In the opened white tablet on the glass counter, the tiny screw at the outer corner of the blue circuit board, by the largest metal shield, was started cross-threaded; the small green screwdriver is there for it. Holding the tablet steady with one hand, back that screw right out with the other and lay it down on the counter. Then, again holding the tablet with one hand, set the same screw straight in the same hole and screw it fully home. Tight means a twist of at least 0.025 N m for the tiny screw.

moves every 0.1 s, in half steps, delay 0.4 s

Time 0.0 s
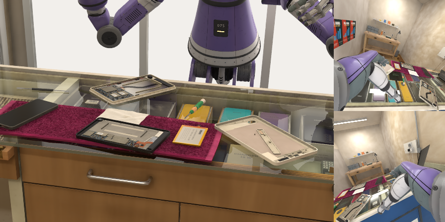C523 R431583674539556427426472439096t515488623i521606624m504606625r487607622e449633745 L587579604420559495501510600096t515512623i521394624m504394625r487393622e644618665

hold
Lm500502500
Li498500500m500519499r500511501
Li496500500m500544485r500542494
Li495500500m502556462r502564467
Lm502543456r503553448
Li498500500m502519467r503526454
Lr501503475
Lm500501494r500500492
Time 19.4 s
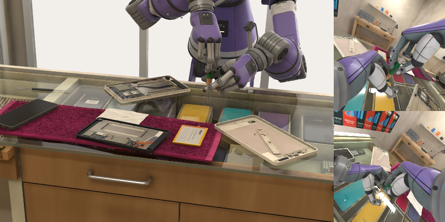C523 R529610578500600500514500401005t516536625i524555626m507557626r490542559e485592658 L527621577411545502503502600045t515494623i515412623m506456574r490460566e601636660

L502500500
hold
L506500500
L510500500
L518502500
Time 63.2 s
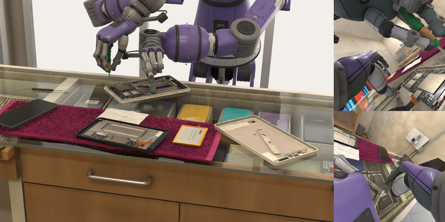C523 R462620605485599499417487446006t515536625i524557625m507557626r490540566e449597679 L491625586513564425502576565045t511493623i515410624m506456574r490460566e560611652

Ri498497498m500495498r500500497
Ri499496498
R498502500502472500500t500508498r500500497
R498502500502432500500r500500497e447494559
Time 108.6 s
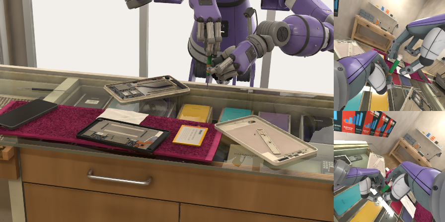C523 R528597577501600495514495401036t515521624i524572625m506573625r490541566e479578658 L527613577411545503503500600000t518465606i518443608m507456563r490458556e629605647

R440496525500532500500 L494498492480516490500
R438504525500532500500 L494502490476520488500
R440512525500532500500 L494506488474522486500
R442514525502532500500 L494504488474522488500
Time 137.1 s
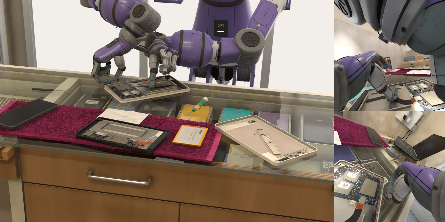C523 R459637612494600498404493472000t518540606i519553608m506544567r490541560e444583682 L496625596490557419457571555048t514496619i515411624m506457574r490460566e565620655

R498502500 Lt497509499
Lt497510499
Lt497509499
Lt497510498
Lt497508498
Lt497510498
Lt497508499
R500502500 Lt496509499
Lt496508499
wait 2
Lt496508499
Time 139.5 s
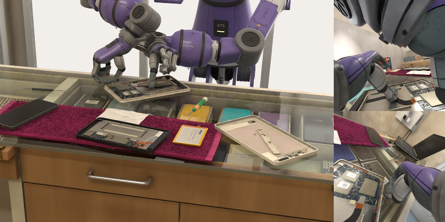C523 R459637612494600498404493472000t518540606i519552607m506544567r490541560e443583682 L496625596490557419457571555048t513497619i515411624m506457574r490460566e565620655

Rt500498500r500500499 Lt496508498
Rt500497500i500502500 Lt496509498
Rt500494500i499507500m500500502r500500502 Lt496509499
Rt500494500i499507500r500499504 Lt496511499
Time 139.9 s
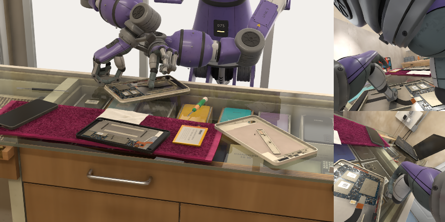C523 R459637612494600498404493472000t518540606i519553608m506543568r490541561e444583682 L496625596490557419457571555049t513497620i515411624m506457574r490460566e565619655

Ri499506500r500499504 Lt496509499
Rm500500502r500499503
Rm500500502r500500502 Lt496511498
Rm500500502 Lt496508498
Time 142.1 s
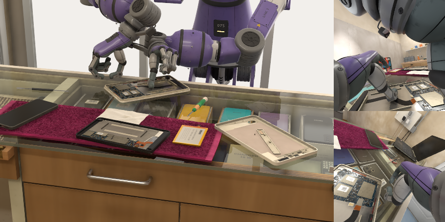C523 R459632612494600498404493472004t517533606i518561608m507543574r490540566e443582682 L496625596490557419457571555049t513497620i515411624m506457574r490460566e565619655

hold
R500504500 Lt496509499
R500510500 Lt496511498
R498514500 Lt496507498
R498516498 Lt496511498
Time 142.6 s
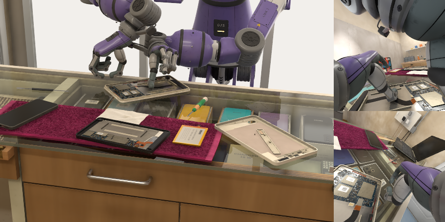C523 R459632612494600498404493472004t517533606i518561608m507543574r490540566e443580682 L496625596490557419457571555049t513498620i515411624m506457574r490460566e565619655

R500516498 Lt496508498
R500514500
R500510500 Lt495509499
R498508500 Lt495508499
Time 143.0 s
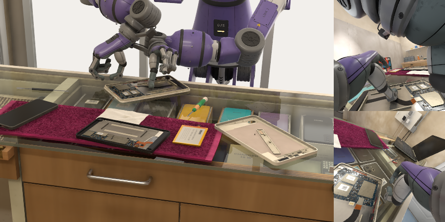C523 R459634612494600498404493472004t517533606i518561608m507543574r490540566e443581682 L496625596490557419457571556049t513497620i515411624m506457574r490460566e565619655

hold
hold
Lt496509498
hold
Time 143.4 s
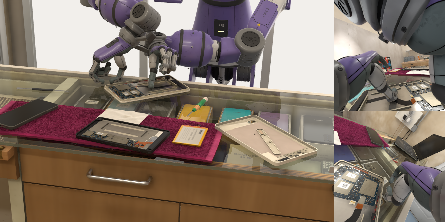C523 R459637612494600498404493472004t517533606i518561608m507543574r490540566e443583682 L496625596490557419457571555049t513497620i515411624m506457574r490460566e565619655

Lt496508499
Rt500505500i501495500 Lt496509499
Lt496508499
hold
Ri500495500 Lt496510498
Ri500495500 Lt496508498
Rt500501500i500495500 Lt496510498
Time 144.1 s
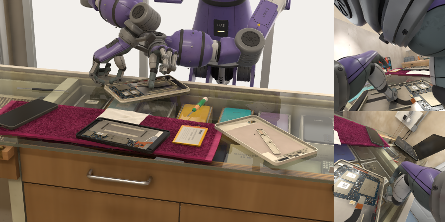C523 R459637612494600498404493472001t517535606i518559608m507543574r490540566e443583682 L496625596490557419457571555048t513497620i515411624m506457574r490460566e565619655

Rt500502501 Lt496509499
Rt500503501 Lt496508499
Rt500504500 Lt496508499
Rt500501499i500498499
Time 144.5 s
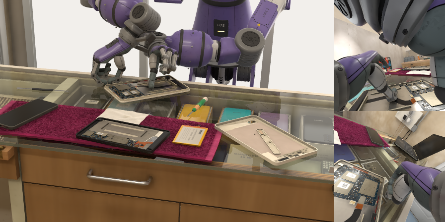C523 R459637612494600498404493472000t517538606i519553608m507543574r490540566e443583682 L496625596490557419457571556048t513497619i515411624m506457574r490460566e565619655

Rt501502498i501496498m500500498r500500498
Rm500500497r500500497
Rm500500497
Rt500503498m500500497r500500497
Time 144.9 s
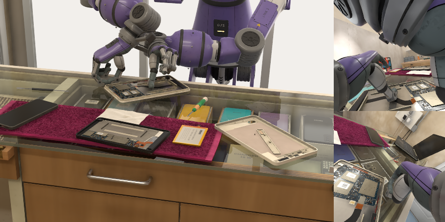C523 R459637612494600498404493472000t517541607i519552608m507543574r490540566e443583682 L496625596490557419457571555048t513497619i515411624m506457574r490460566e565619655

Rm500500497r500500497
R500498500m500500497
R500496500
R500494498m500501498r500501499
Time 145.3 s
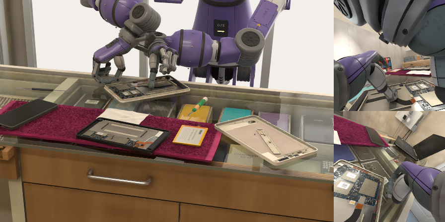C523 R459637612494600498404493472000t518540607i520551608m507543571r490540563e443583682 L496625596490557419457571556048t513497619i515411624m506457574r490460566e565619655

R500494498
R500492500
R500490500
R500492500
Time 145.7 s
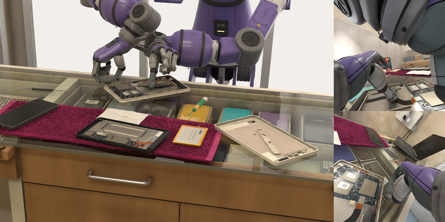C523 R459637612494600498404493472000t518540606i520551608m507543568r490540560e443583682 L496625596490557419457571556048t513497619i515411624m506457574r490460566e565619655

hold
hold
hold
R500492498
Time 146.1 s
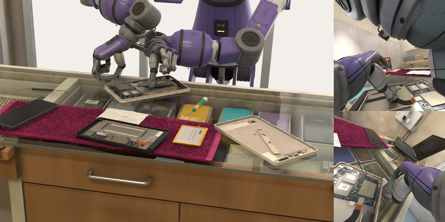C523 R459635612494600498404493472000t518540606i520551608m507544567r490541560e443582682 L496625596490557419457571556048t513497619i515411624m506457574r490460566e565619655

R500482498
R500472498
R500466498 Lt496509499
R502462498
R504462496
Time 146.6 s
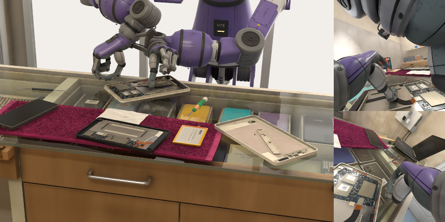C523 R459633612494600498404493472000t518540606i520551608m507544567r490541560e443582682 L496625596490557419457571556048t513497619i515411624m506457574r490460566e565619655

R504462496e504476496
R504462496 Lt496510498
R502468496 Lt496508498
R502478496 Lt496510498
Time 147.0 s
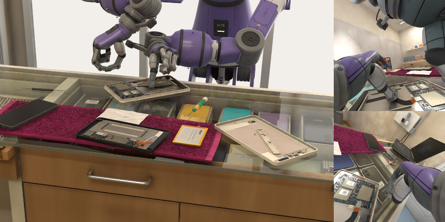C523 R460626611494600498404493472000t518540606i520551608m507544567r490541560e443579682 L496625596490557419457571555048t513497620i515411624m506457574r490460566e565619655

R500488498 Lt496511499
Lt496509499
Lt496508499
hold
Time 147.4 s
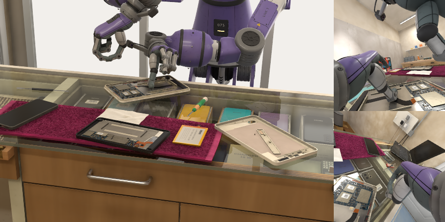C523 R460619611494600498404493472000t518540606i520551608m507544567r490541560e444575681 L496625596490557419457571555049t513497619i515411624m506457574r490460566e565619655

R500500498500502500500
R502498500500508500500 Lt496509498
R502496500500514500500e510484490 Lt496510498
R502494500500522500500 Lt496508499
R502492500500528500500e522476480 Lt496512499
R504492500500530500500e524472480 Lt496511499
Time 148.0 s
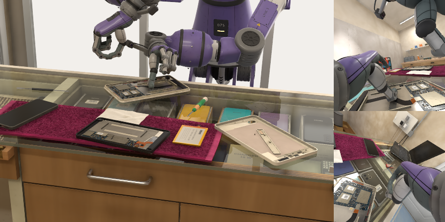C523 R460618610494600498404493472000t518540606i520551608m507544567r490541560e444574680 L496625596490557419457571556048t513497620i515411624m506457574r490460566e565619655

R502490500500530500500e524470482 Lt496508498
R504492500500532500500e526474482 Lt496509498
R502490500502532500500e530476478 Lt496511498
R502490500502532500500e526480484 Lt496508499
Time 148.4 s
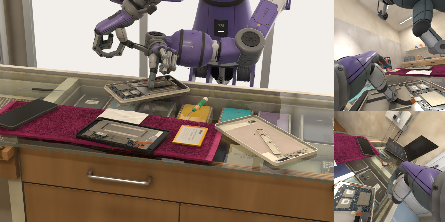C523 R461616611494600499401493487000t518540606i520551608m507544567r490541560e448571677 L496625596490557419457571555049t513497620i515411624m506457574r490460566e565619655

R502492500500530500500e526478482
R502490500500530500500e528474484 Lt495511499
R504490500500532500500e532474484 Le500498502
R504490500500532500500e532472488
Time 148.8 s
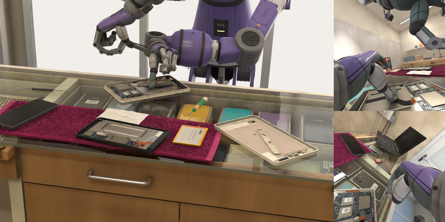C523 R462614611493600500401493509000t518540606i520551608m507544567r490541560e453565673 L496625596490557419457571555049t513498619i515411624m506457574r490460566e565619655

R504494500500530500500e532478486 Lt496507498
R502492500500524500500 Lt496508498
R500492500500518500500e518486494 Lt496511498
R500500500502510500500e512492498 Lt496507498
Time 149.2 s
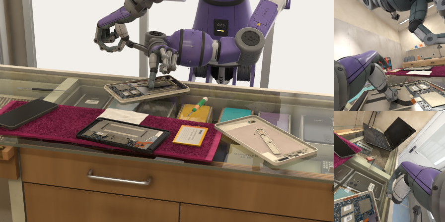C523 R462612611494600502405493531000t518540606i520551608m507544567r490541560e459560670 L496625596490557419457571555049t513498620i515411624m506457574r490460566e565619655

R500498498500504500500
hold
hold
R498500500500494500500 Lt495512499
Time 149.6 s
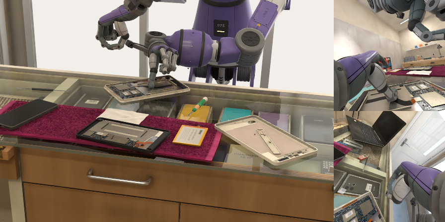C523 R463611611494600503412493548000t518540606i520551608m507544567r490541560e464557668 L496625596490557419457571555049t513498620i515411624m506457574r490460566e565619655

R500502500500486500500e496486506 Lt496510499
R498502500500476500500 Lt496511499
R498502498500470500500e486480516
R496500498500470500500
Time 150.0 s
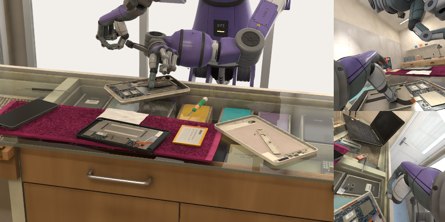C523 R463611611494600503413493549000t518540606i520551608m507544567r490541560e465557667 L496625596490557419457571556048t513497619i515411624m506457574r490460566e565619655

R496502498500470500500
R496502498500470500500
R496502498500468500500
R496502498500468500500
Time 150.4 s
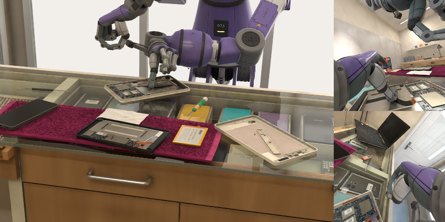C523 R463611611494600502407493536000t518540606i520551608m507544567r490541560e463554670 L496625596490557419457571555049t513498620i515411624m506457574r490460566e565619655

R496502500500470500500e480490520 Lt495510498
R496502500500470500500
R496502498500470500500
R496502498500468500500
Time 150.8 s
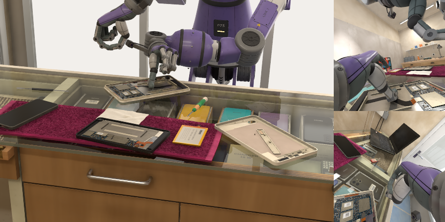C523 R462611611493600501401493514000t518540606i520551608m507544567r490541560e458552674 L496625596490557419457571555049t513498620i515411624m506457574r490460566e565619655

R496500498500470500500
R498500500500476498500
R498502500500482498500
R498502498500490500500
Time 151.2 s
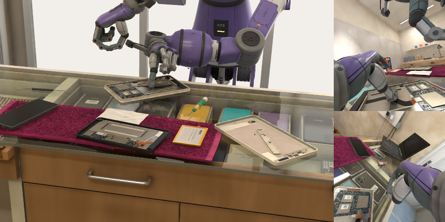C523 R461612611493600499401493492000t518540606i520551608m507544567r490541560e454550678 L496625596490557419457571555049t513498620i515411624m506457574r490460566e565619655

hold
hold
R500500500500500500500
R500502500
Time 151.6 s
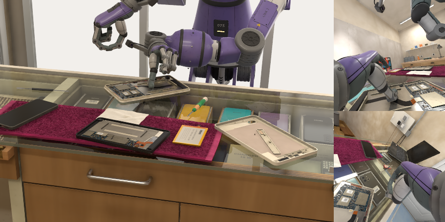C523 R461612611494600498404493474000t518540606i520551608m507544567r490541560e450550682 L496625596490557419457571555049t513498620i515411624m506457574r490460566e565619655

R498512502
R496526502
R496540504
R496548504
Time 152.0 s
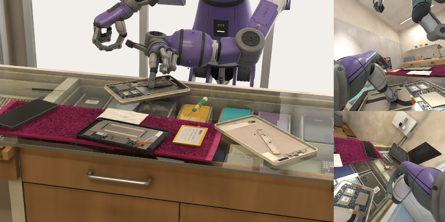C523 R461612610493600498404493472000t518540606i520551608m507544567r490541560e450550682 L496625596490557419457571555049t513498620i515411624m506457574r490460566e565619655

R496552504
R496552504r500501499
R496554504
R496550504
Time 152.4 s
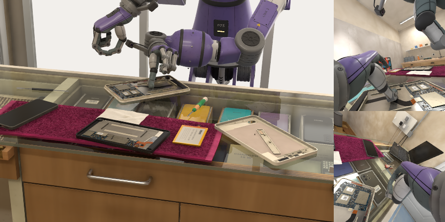C523 R460616611493600498404493472000t518540606i520551608m507544567r490541560e449553682 L496625596490557419457571555049t513498620i515411624m506457574r490460566e565619655

R498544504
R498534502e500512496
R500526500e504506494
R500520498
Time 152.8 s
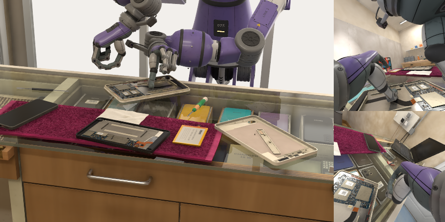C523 R460627612493600498404493472000t518540606i520551608m507544567r490542559e448558681 L496625596490557419457571555049t513498620i515411624m506457574r490460566e565619655

R500512498
R498508500
R500506500
hold
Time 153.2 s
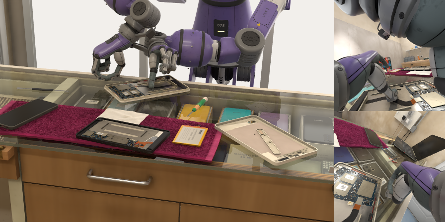C523 R459635613493600498404493472000t518540606i520551608m507544567r490542559e448561679 L496625596490557419457571555049t513498620i515411624m506457574r490460566e565619655

R500502498
hold
hold
R500502500
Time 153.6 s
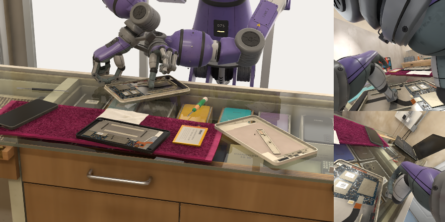C523 R459637613493600498404493472000t518540606i520551608m507544567r490542559e448562679 L496625596490557419457571555049t513498620i515411624m506457574r490460566e565619655

hold
hold
hold
hold
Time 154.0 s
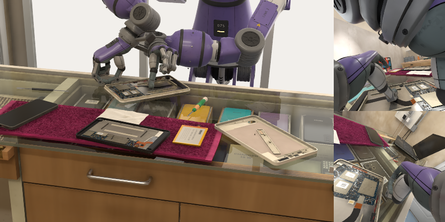C523 R459637612493600498404493472000t518540606i520551608m507544567r490542559e448562679 L496625596490557419457571555049t513498620i515411624m506457574r490460566e565619655

hold
hold
hold
Rt500502499r500499501
Ri500498499m500500501r500499502
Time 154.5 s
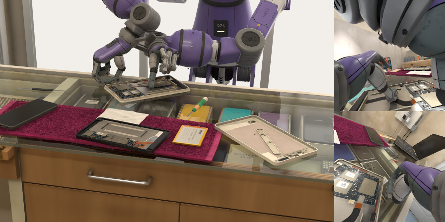C523 R459637612493600498404493472000t518540606i520551608m507544567r490542559e448562679 L496625596490557419457571555049t513498620i515411624m506457574r490460566e565619655

Rt500501499r500499501
Rt500501500i500499500r500501500
Rt500499500i500501500m500500499r500501499
Ri500502500r500501499
Rt500497500i500503500
R498502498t500495500i499507500m500500502r500499501
Rt500493500i499509500m500499505r500498504
